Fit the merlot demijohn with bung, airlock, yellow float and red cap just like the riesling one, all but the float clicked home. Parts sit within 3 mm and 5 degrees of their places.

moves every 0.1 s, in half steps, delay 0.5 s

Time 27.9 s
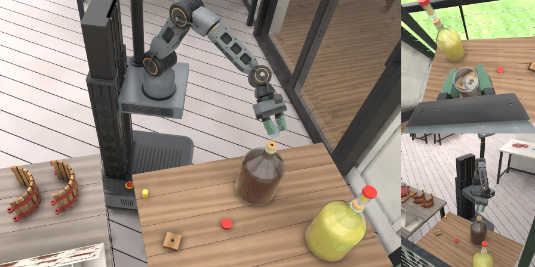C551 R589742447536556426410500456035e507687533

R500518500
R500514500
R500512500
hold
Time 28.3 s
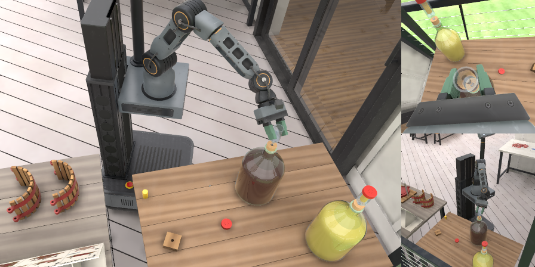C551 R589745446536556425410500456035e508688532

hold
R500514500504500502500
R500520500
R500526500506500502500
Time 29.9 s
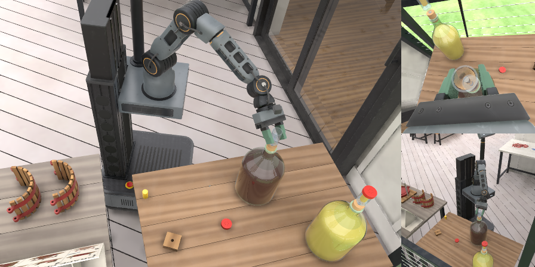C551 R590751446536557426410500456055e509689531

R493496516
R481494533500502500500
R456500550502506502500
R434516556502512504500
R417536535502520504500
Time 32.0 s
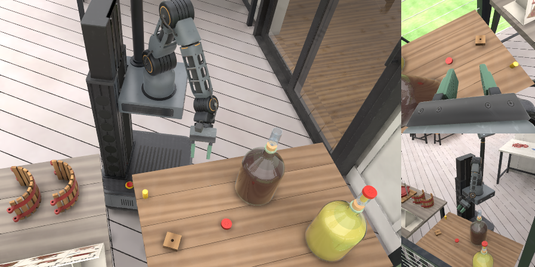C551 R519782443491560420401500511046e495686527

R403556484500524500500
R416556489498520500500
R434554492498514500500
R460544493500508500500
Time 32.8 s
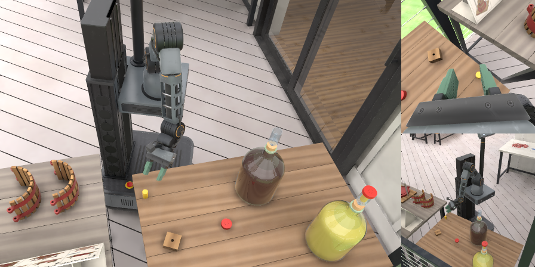C551 R477805435464559428410500544046e489697505

hold
hold
hold
hold
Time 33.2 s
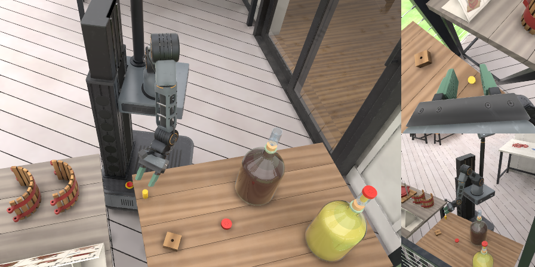C551 R474809434463559428411500546046e488700501

R498514498
R496530494
R496546492
R498550494500500500488
R498548498
R500540498
R500530500
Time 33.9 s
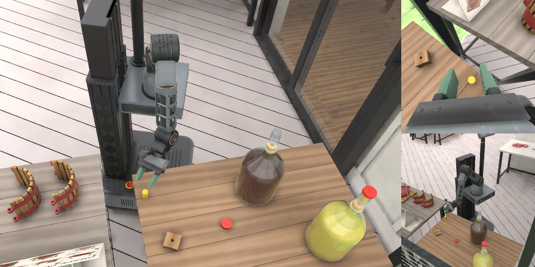C551 R474812434463560429411500546046e488702499

R502518500
R500508500
hold
hold
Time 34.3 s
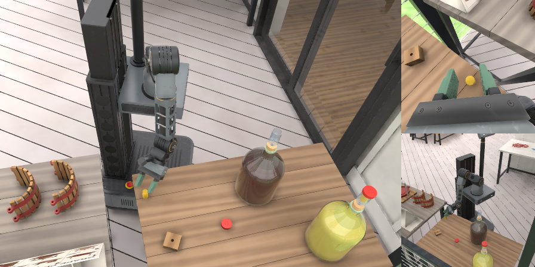C551 R473821433463560429411500546037e489710492

R500500500500500500485
hold
hold
hold
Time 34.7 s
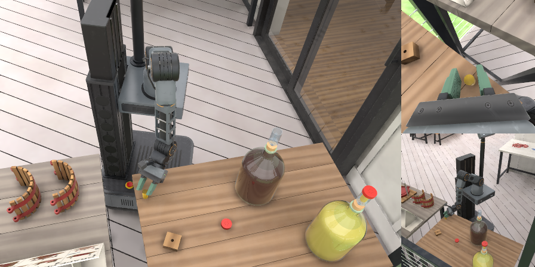C551 R473824433463559429411500546034e489712490

hold
hold
hold
R500500500500500500496
hold
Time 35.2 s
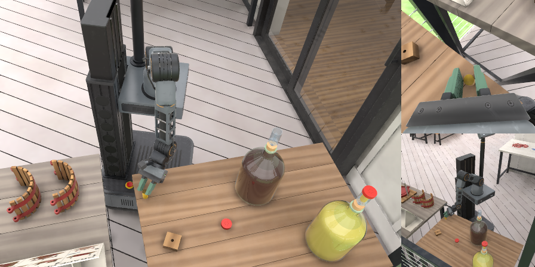C551 R473824433463559429411500546022e489712490

hold
R502484500
R506464498
R522440501500496502500
R540424501500492502500
R560420506502488502500
R576426511502486500500
R585432515502484500500
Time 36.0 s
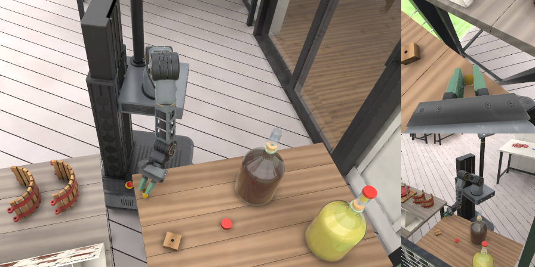C551 R474821433463559429411500546021e489710493

R589436519502482500500
R587438521502482500500
R587434523502482500500
R585432525502482500500
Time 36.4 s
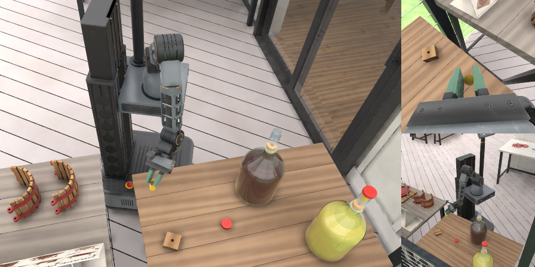C551 R485805434468560426408499539021e493698505

R583432525502480498500
R583430519500480498500
R583428515500480498500
R586428511500482500500
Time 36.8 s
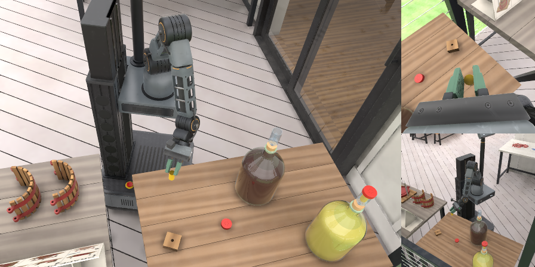C551 R506790439479561423403498525021e496690518

R586428509498480500500
R586428511498480500500
R584428513498480500500
R583428515498480500500
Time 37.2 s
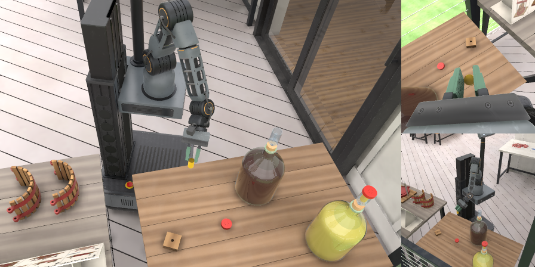C551 R524775443490561421401499511021e495684531

R583430519500478500500
R583430523500478500500
R583428527500476500500
R581430531500476500500
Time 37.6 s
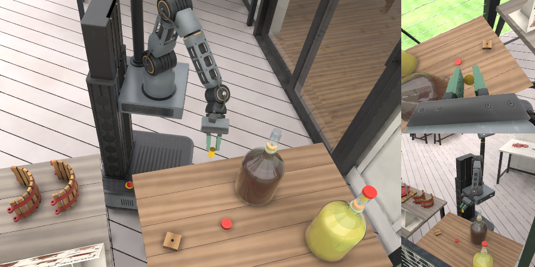C551 R539762446500560420400498499021e494682538

R581428533500474498500
R579430535500474498500
R575432533500474498500
R567436529500478498500
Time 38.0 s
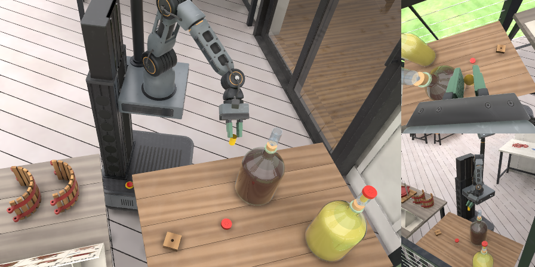C551 R557747450512560421401498483021e493681542

R555448518500482498500
R542464506500486498500
R526478495500492498500
R512490492
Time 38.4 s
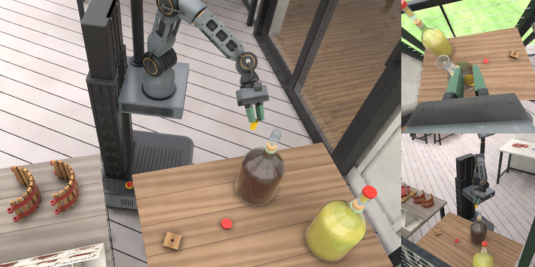C551 R574732458527560424406499466021e493681544

hold
hold
hold
hold
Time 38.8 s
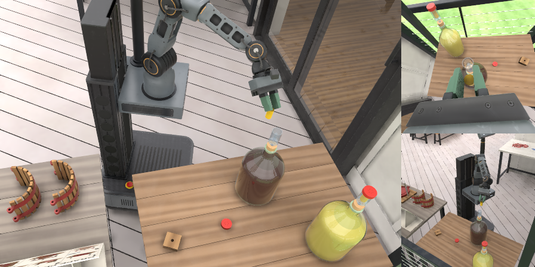C551 R583724460535560428410500457021e495682543

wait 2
R507500486
R515502471
R522506455
R524510453
R517514461
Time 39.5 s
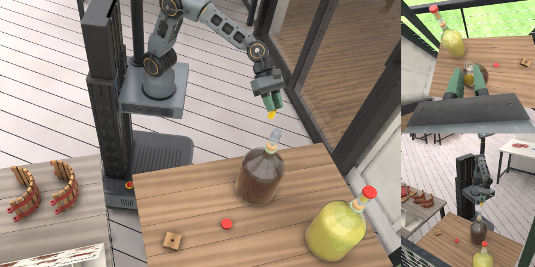C551 R583723459535559428410500456021e496682543

R513520472
R507522486
R502524496
R500526502
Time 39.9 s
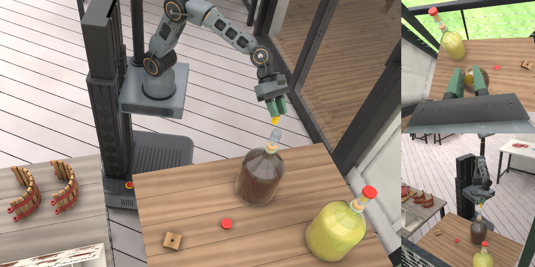C551 R587725451535560428410500457021e502684538

R500526502
R500526500
R500522500
R500516500
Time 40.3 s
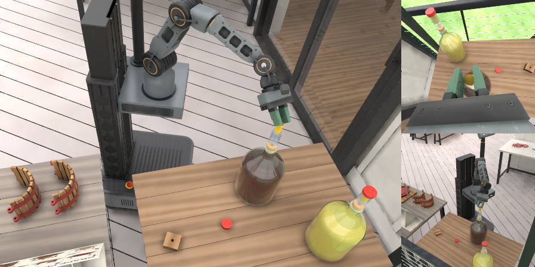C551 R589729447535559428410500456021e504686535

R500510500
hold
hold
hold
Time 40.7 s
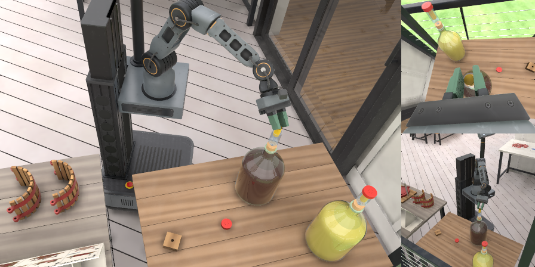C551 R589735448535559428410500457021e505686534

R500498500500500500515
hold
R500500500
hold
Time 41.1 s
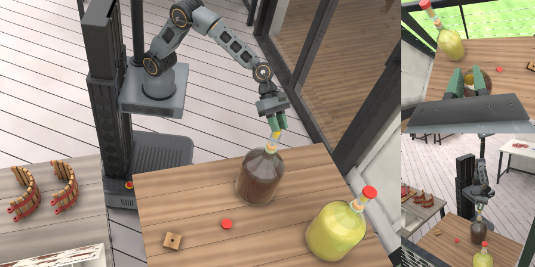C551 R589736448535559428410500456021e505686534

hold
hold
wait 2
R492496512
R479492525
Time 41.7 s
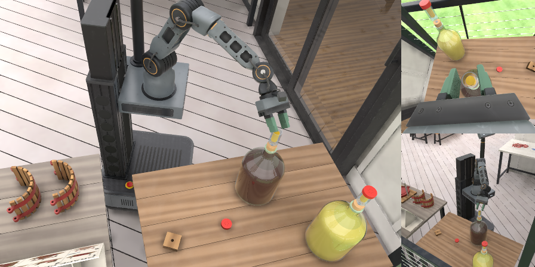C551 R589736448535559428410500456036e505686534

R451494532498504500500
R425504523496508498500
R408520499496510498500
R405534474498512498500
R420552453500512498500
R436564440500510500530
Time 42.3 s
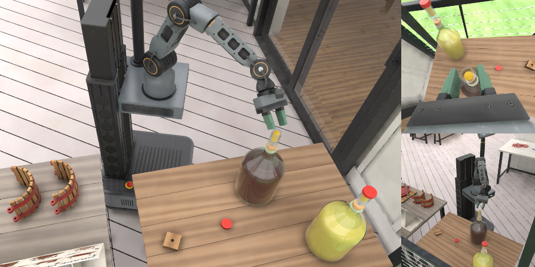C551 R582735452534559426409500458036e501684538

R454574432502508502500
R469580431502506502500
R480584433504504502500
R486588435506504504500
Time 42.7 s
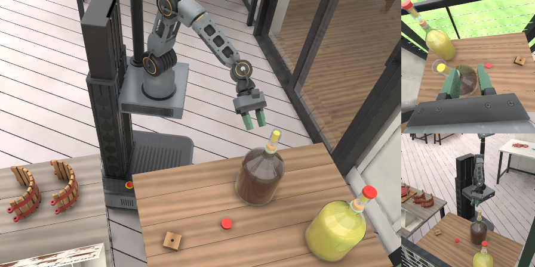C551 R565741448530557423407501464036e493681541

R488590440506502504500
R486594443506502504500
R486596449506502502500
R486600453506504502500
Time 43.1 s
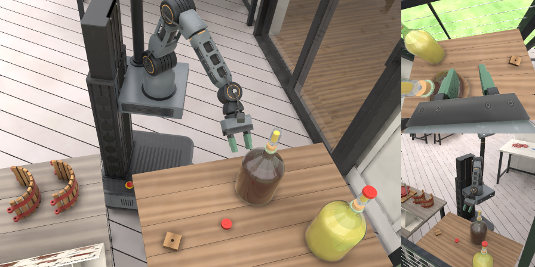C551 R557760432526559424405501469056e499686530

R488600458504506502500
R491600460502506502500
R501600460496508500500
R511596462490510498500
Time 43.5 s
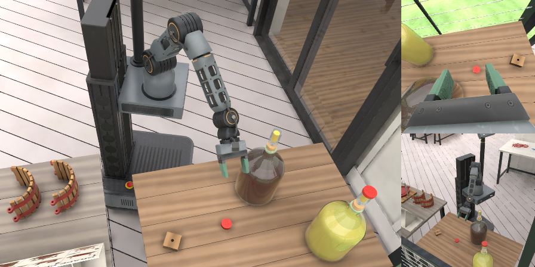C551 R555778422523563426405500470066e506694515

R517584469488508496500
R517570477490504496500
R513550484
R508532490
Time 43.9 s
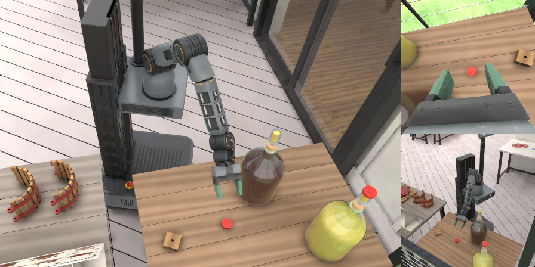C551 R553802412518564425403499476066e511707502

R504514494
R500504498
hold
hold
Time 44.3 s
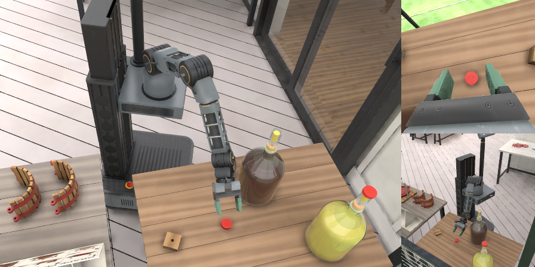C551 R556815408517560422402500478066e517721495

hold
hold
hold
R502514496
R502530492
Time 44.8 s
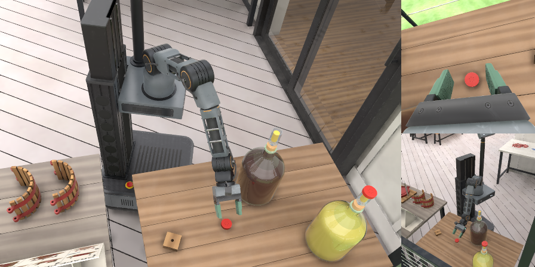C551 R556816407517560422402500478066e517723494

R500548492
R500552492498500500487
R500550496
R500542498
R500528500
R500518500
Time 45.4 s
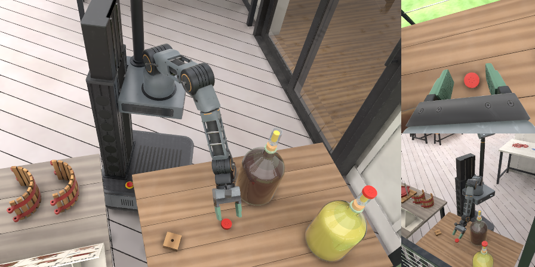C551 R556823406517560422402500478066e518727492

hold
R500502500
hold
R500500500500500500485
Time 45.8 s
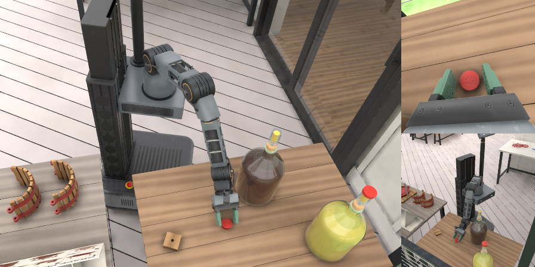C551 R556831405517559421402500478053e519734490

hold
hold
hold
hold
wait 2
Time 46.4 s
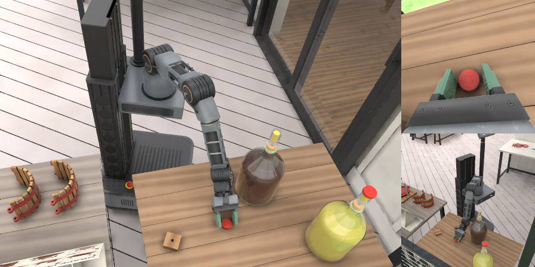C551 R556832406517559421402500478053e519735490

hold
R500484500
R498466500502500500500
R494438504504500500500
R486418511508500502500
R481404521512498502500
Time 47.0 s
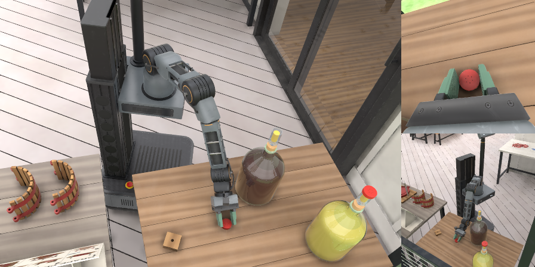C551 R556832406517559421402500478042e519735490

R479404531514496503500
R491404538510496502500
R506402544504494500500
R520406549500494500500
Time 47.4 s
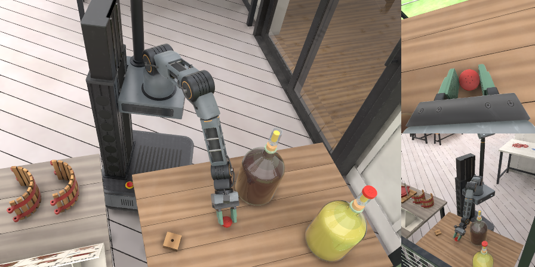C551 R554820406517561423402500478042e517725493

R526410553498494500500
R528412557496494500500
R528414561494494500500
R528416567
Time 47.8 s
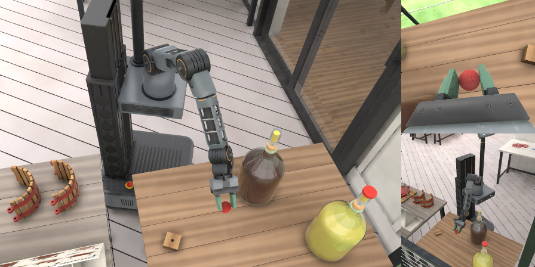C551 R552802413518566427403500476042e511707502

R525422571496496502500
R525424573496494502500
R523426575496494500500
R523424575498494500500
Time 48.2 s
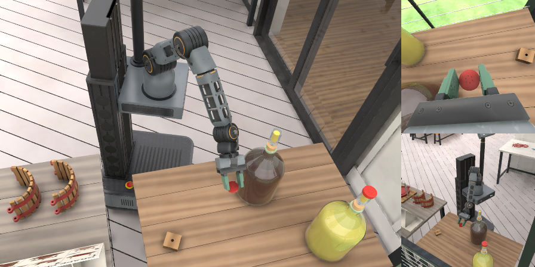C551 R558783424522564427404500471042e508695516

R525424575498494500500
R531424571500492500500
R540422566500492500500
R548420554498490498500
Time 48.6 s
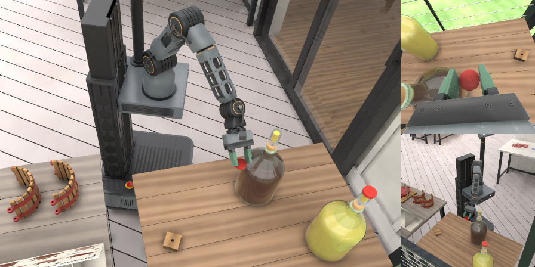C551 R563767438524562425405498468042e502687530

R554420542498490498500
R553430524500492498500
R548442510500492498500
R534462495500494498500
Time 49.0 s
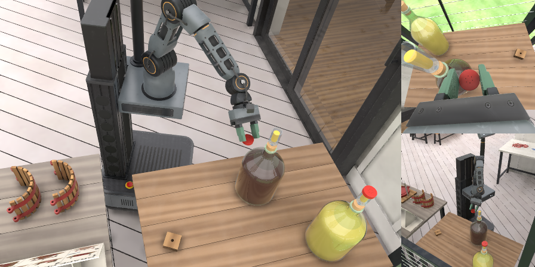C551 R569748455529560426407498463042e495682541

R521478487
R508492488
R502498494
hold
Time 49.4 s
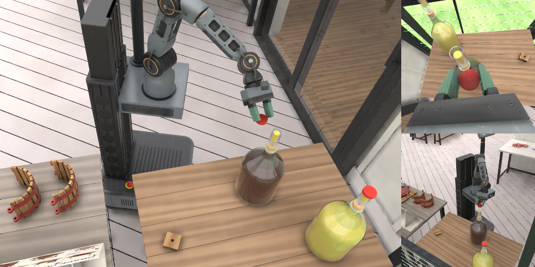C551 R579735461533560427409499458042e495681544

hold
hold
hold
hold
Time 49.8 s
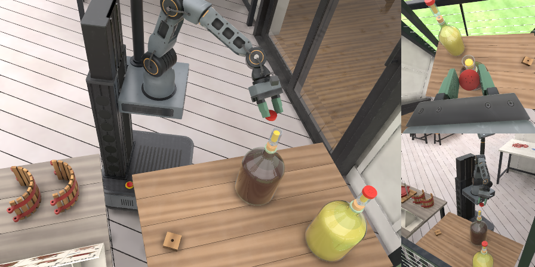C551 R583731459535559428410500456042e497682542

R509502486
R515502469
R522506455
R524510453
R519516461
R513520472
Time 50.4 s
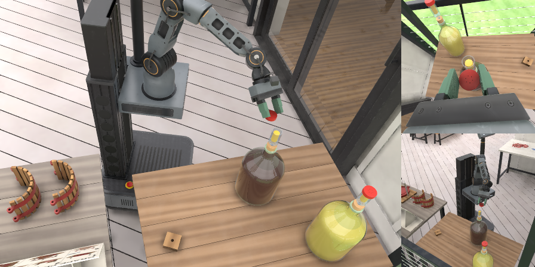C551 R584731457535559428410500456042e497682542

R507518486
R502516496
R500514500
R500512500
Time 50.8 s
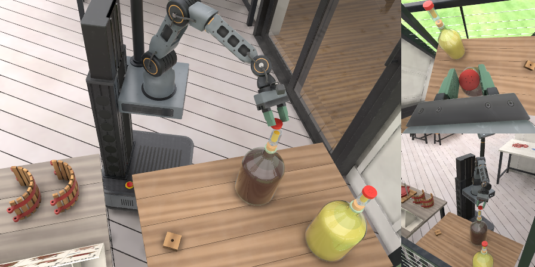C551 R588734449535560428410500456042e504685536

hold
hold
hold
R500502500500500500510
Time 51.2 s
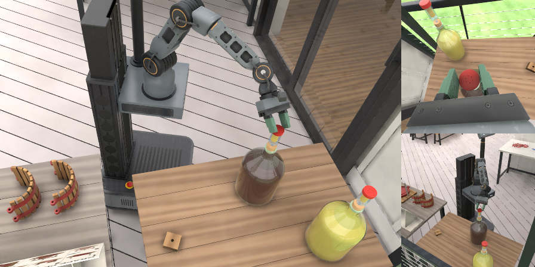C551 R589737447535559428410500456042e506686534

R500502500500500500508
hold
hold
R500498500
R498488500
